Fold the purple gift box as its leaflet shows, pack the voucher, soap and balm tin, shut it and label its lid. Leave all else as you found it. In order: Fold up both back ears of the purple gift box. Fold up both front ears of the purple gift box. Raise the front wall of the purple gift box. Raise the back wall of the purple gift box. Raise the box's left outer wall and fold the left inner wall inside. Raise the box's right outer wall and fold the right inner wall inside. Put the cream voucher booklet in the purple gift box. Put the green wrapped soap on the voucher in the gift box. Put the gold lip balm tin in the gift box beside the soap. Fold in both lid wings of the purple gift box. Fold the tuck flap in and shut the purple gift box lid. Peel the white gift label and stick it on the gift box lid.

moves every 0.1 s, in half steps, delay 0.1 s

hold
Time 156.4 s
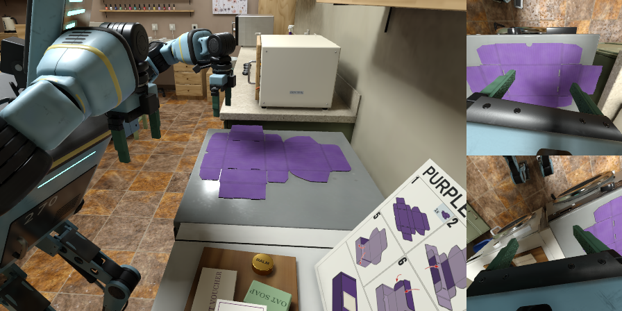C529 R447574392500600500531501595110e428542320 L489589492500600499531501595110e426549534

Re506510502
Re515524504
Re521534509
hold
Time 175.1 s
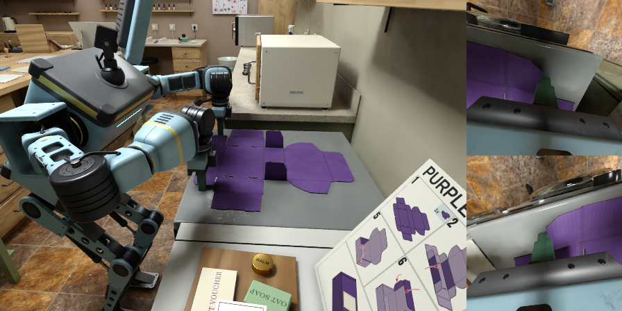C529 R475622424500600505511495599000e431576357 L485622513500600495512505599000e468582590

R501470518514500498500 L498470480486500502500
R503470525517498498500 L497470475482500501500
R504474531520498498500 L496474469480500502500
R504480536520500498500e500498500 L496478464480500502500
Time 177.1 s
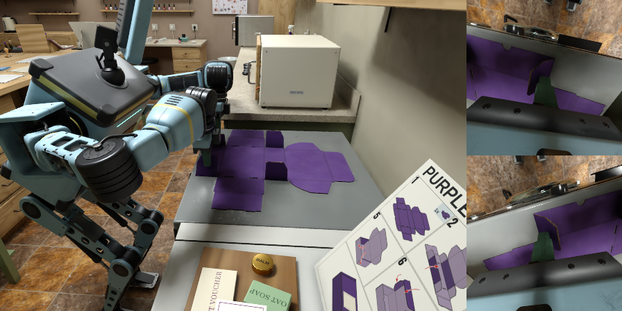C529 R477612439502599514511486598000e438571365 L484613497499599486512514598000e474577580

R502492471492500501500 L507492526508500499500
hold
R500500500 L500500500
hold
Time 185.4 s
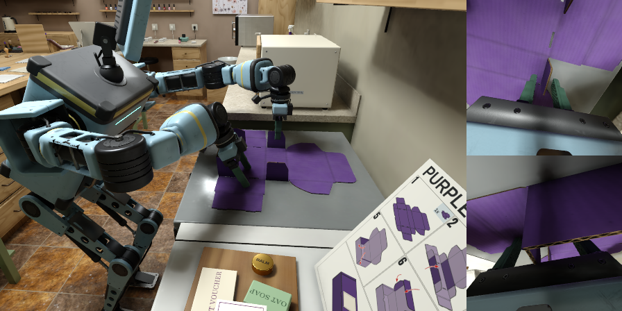C529 R509622438548588495510500600092e444572373 L538613488500600496512504599030e481568542

hold
L503504500500502500496
L503500500
L503500500500500500496
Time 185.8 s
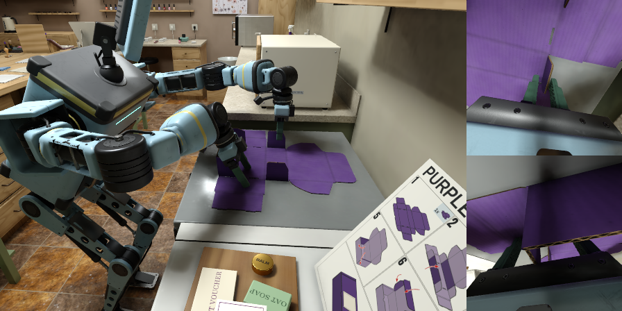C529 R509622438548588495510500600092e444572373 L540614488500600497514503599022e481569539

hold
L500502500500500500496
hold
L503502500500500500496
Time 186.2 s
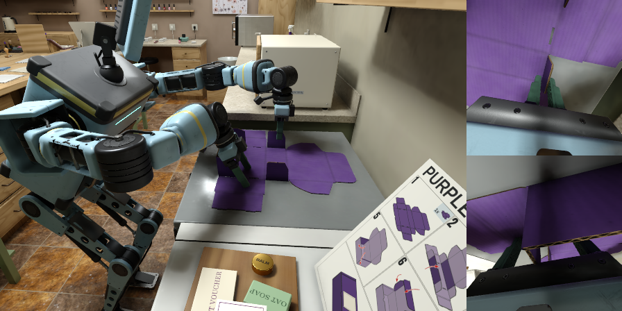C529 R509622438548588495510500600092e444572373 L539614488500600497514503599014e481569539

hold
L500500500500500497497
L497496500498500486500
L492490501498498473497
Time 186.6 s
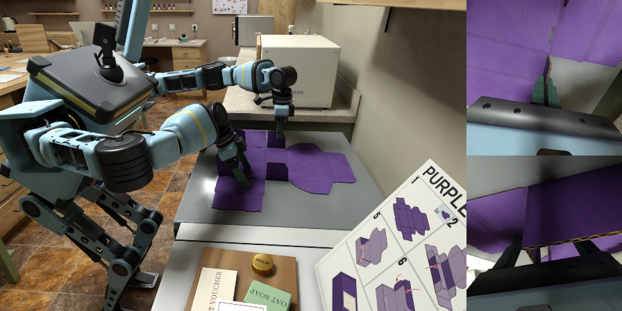C529 R509622438548588495510500600092e444572373 L539613488504600496514503599004e481569542

L488488503496498466500
Re503510502 L488488503494498465500e492486572
R498524499495500496500 L486490502496498466500
L486490502496498466500
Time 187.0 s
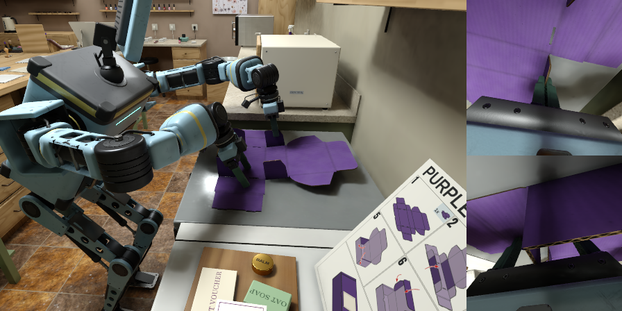C529 R509622438548588495509500600092e444572373 L536611488526596493513503599002e480567555

L486492502496500466506
L486492502496500466500
L483494502494498465500
L483496502495498468500
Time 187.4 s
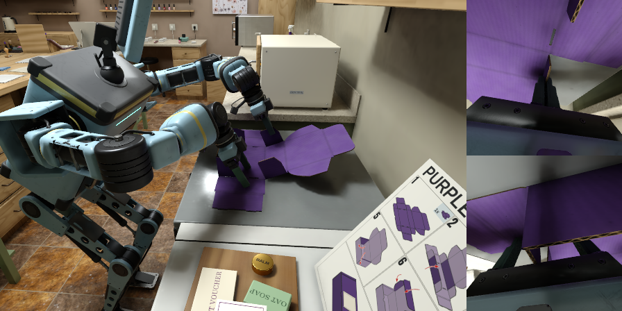C529 R508622439548588495509500600092e444572373 L532609489553584490513503599002e477566567

L479498501495500481500e490494525
L476500502
L473504499
L471506495
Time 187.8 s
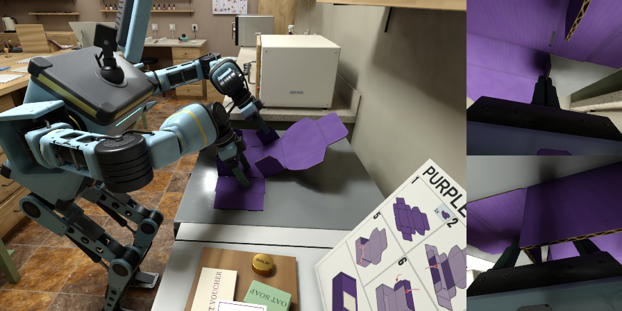C529 R508622439548588496508500600092e444572373 L528609491561578490512504599002e475565571

L469508494
L471512498
L468518495
L469522494
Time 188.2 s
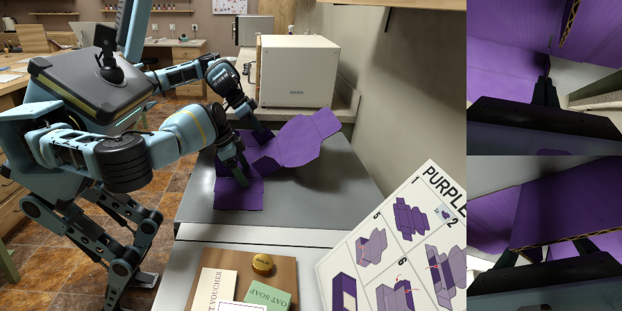C529 R508622439548587496508500600092e444572373 L523609491563577490512504599003e475565573

L469528494
L471534495
L474538495501504508500
L478542496
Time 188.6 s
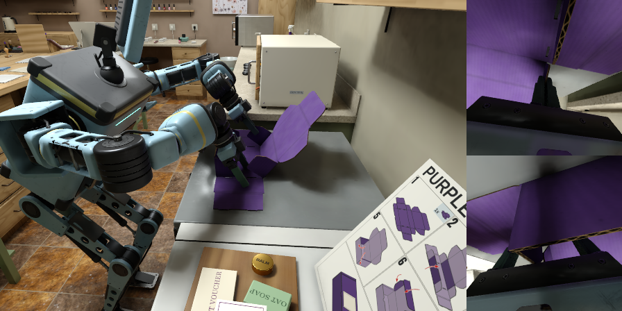C529 R508622439548587496508500600092e444572373 L518611491563577490512503599003e474566574

L481546495
R505524494497504495500 L485546496
R511520493497506485500 L494540495
R516516492497508475500
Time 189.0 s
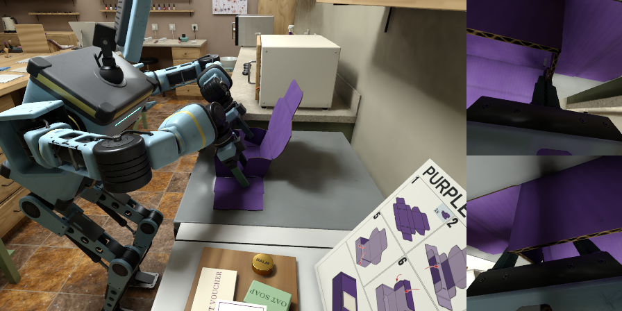C529 R509622438551586495510500600092e444572373 L514614492563577490513503599003e475567574

R512518494497504478500 L504528495
hold
hold
R502522497499502494460 L506524499499500507490
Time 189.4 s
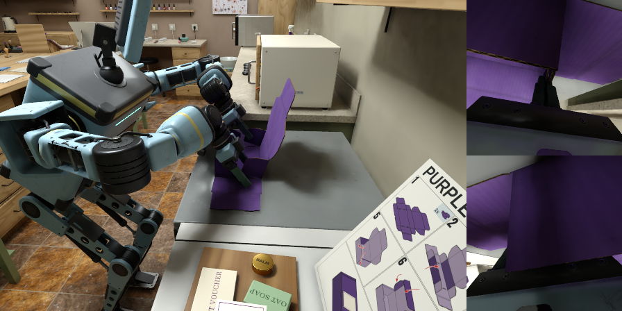C529 R510622438558581493512500599092e444573372 L514615491562578489514503599003e475568575

R502522497499502494460 Le500500500
R502522497499500494460
R502522497499500494460
R502522497498500496460
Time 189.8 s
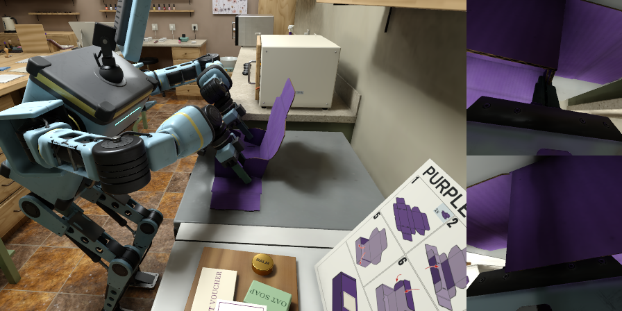C529 R510621438558581494512499599040e444572372 L514615491562578489514503599002e474566574

R502522497498500496460
hold
hold
L506524499
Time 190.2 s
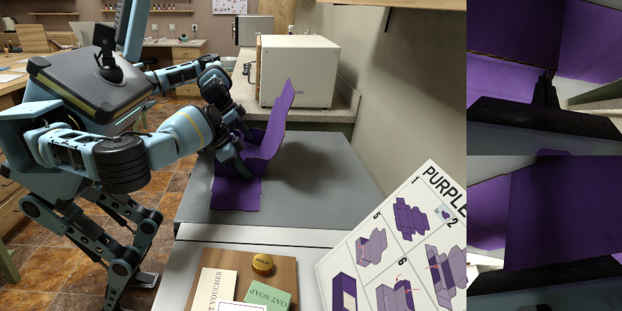C529 R510621439558581494511499599002e444572372 L514615491562577489514503599002e474566574

hold
hold
hold
L504502498500500500500
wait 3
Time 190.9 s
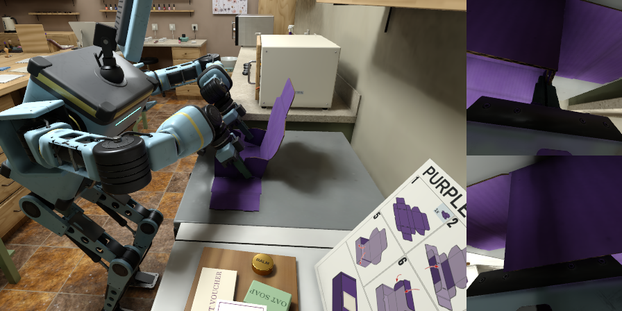C529 R510621439558581494511499599002e444572372 L514615491562577489514502599002e475566574

hold
L503502500499500502514
hold
hold
hold
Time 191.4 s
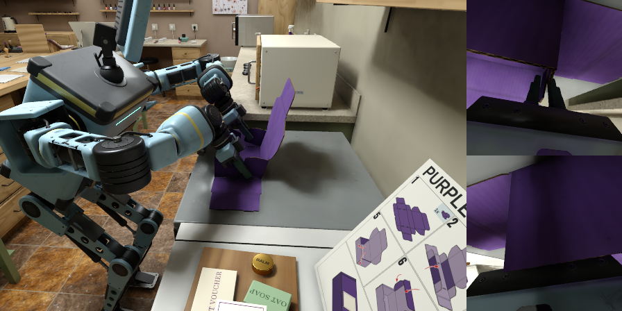C529 R510621439558581494511500599002e444572372 L514615491562578489514503599016e474567575

L501504498499498504500
L504508498501496518500
L505506497502496530500
L502498497503498532500
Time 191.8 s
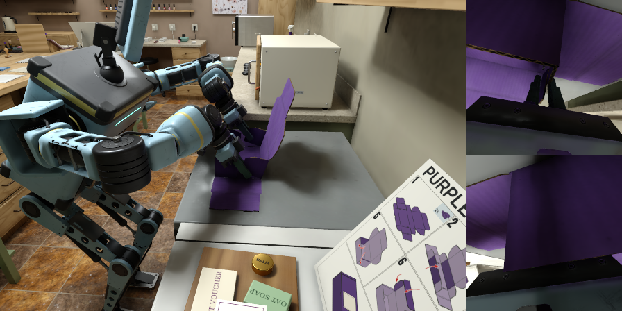C529 R510621439558581494511500599002e444572372 L515615491555583491512503599016e475567573

L502488497503498532500
L501482498504496531500
L501484496502498527500e504486478
L502492497500498516500
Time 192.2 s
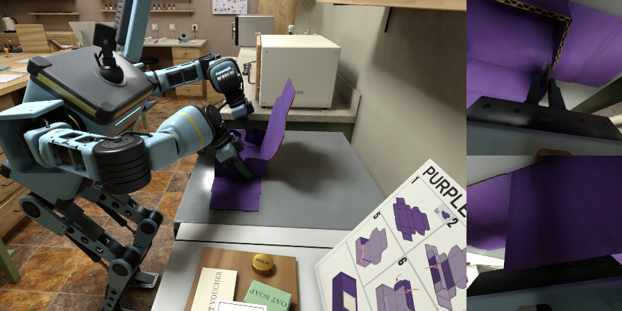C529 R510621438558581494511500599002e444572372 L515613491535594494509503600016e476564569

L503498500
hold
hold
hold
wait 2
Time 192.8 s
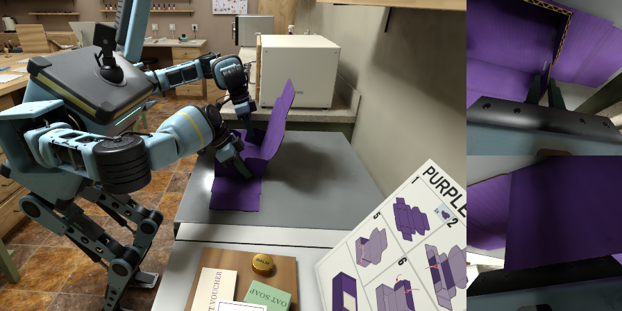C529 R510621438558581494512500599002e444572372 L515612490531595494508504600016e476564568

L503502500
hold
hold
L503500500502504501484
L503500502502506501500
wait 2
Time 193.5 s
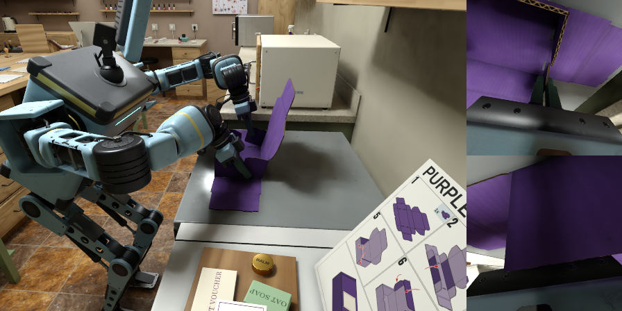C529 R510621438558581494512500599002e444572372 L515612491530595494511503599003e476564569

hold
R504524495499502494510
L503502502498498499500
L499504502497498490500
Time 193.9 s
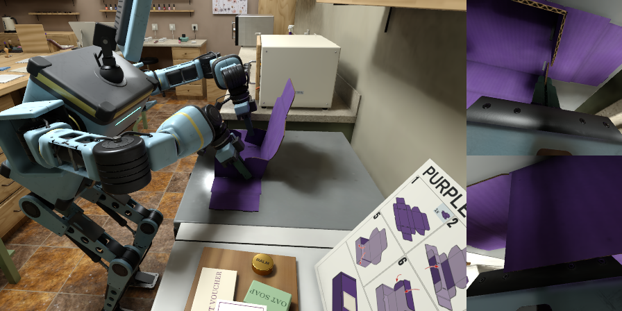C529 R510622438558581494512499599012e444572372 L515612491530595494512502599002e476564569

L496508502496496479500
L493510502495496474500
L495510503494496475500
L495510503494496475500
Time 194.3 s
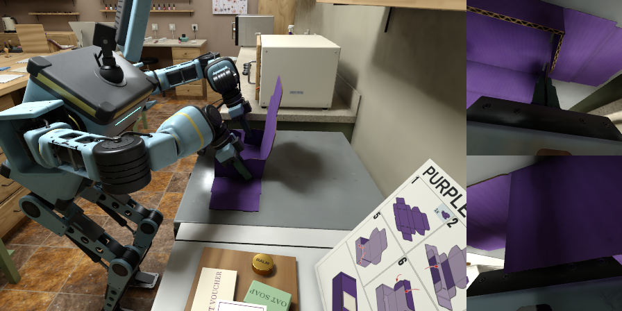C529 R510622438558581494512499599012e444572372 L513613491544590493512502599002e475564571

L498512503495496474500
L498512503495496474500e497504510
L498512503496496476500e498502506
L500508503495498486500
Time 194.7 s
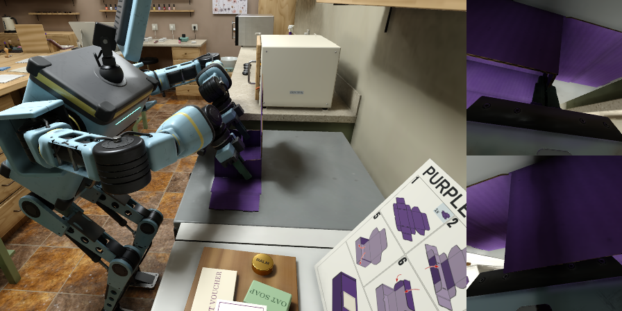C529 R510622438558581494512499599012e444572372 L511615491561579491512502599002e475565573

hold
hold
R505524494498500496488
hold
L502508501497498498500
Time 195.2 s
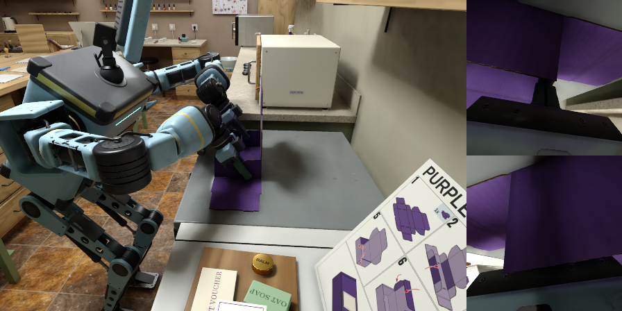C529 R510622438557582494512500599003e444572372 L511615491563577491512502599002e474565574

R505524494498502493500
hold
hold
L504502501498496503512
L503492502498496509500
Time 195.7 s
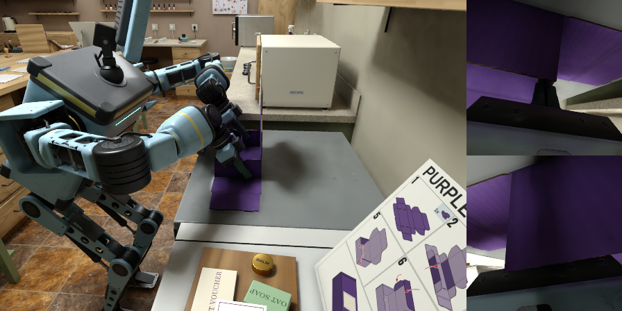C529 R510622439557582494511499599002e444573372 L511615491562578492511502599009e475565573

L487466500499498517500
L471444505502500524500
L469444524505500529500
L479460547505500532500
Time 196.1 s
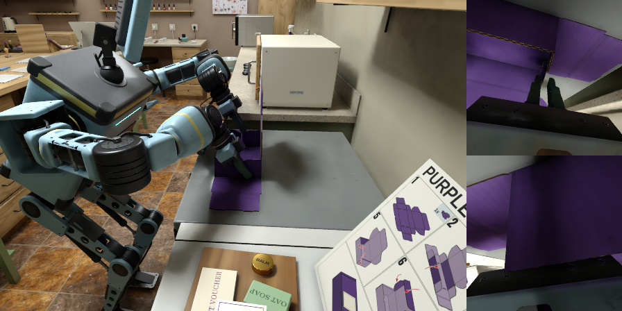C529 R510622438557582494511499599002e444572372 L506605494549587494510502599014e473560575

L496480570505500532500e476492547
L509500589505500532500e472506559
L513516597505500532500e474520556
L511530593505500532500e477526548
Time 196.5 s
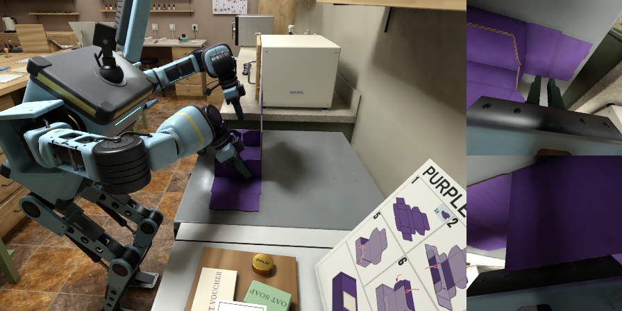C529 R510622438557582494511499599002e444572372 L506603509530595497510500600014e469560583

L511542587505500529500e478528544
L509556583505500526500e482532536
L510560581506500525500e483530532
L509556576504500524500e485526526
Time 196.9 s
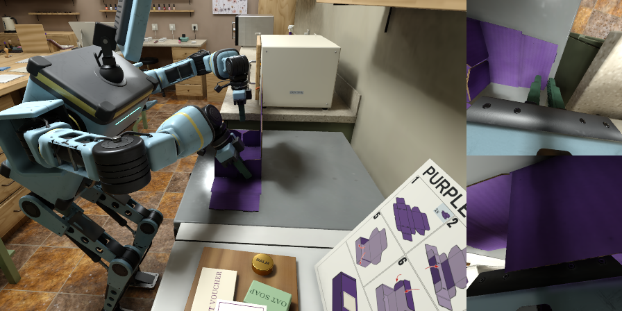C529 R510622438557582494511499599002e443572372 L508614530507600501510499599014e463568595

L507534546503500515500
L503512515
hold
hold
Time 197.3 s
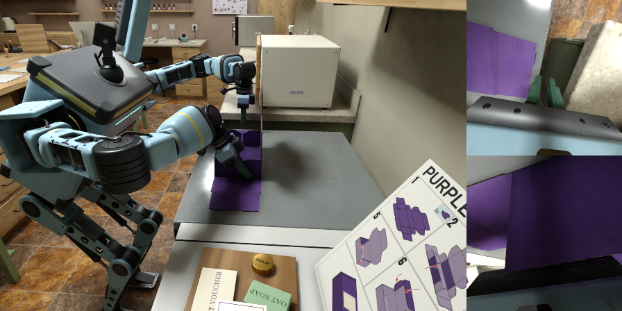C529 R510622438558582494511499599002e444572372 L509618537500600502510498599014e462570597

R504524495
hold
L504504498
L506518495
L509532492
L507532491
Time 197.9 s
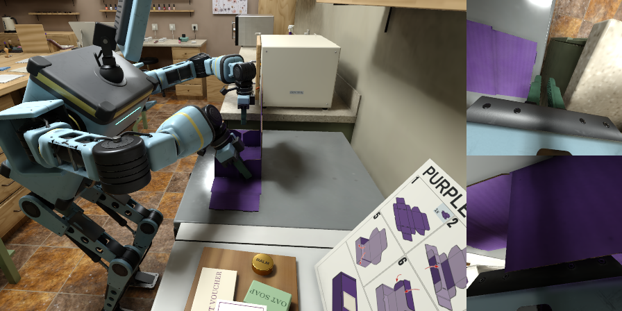C529 R510622438558582494511499599002e444572372 L510621536500600502510498599014e463571596

L503522492498500499500
L503514490
L501508486
L501510486
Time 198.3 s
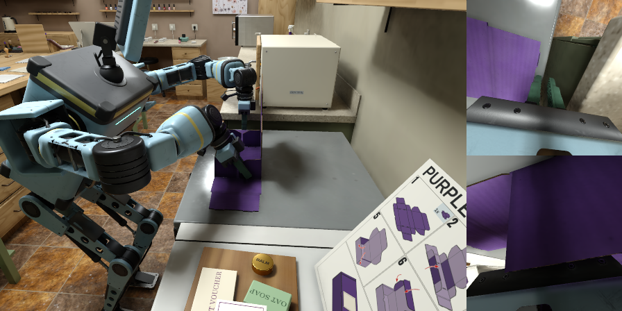C529 R510622438558582494511499599002e444572372 L510624534501600502510498599013e463572595

L501510488
L500498490
L501482488
L501464486494500501500
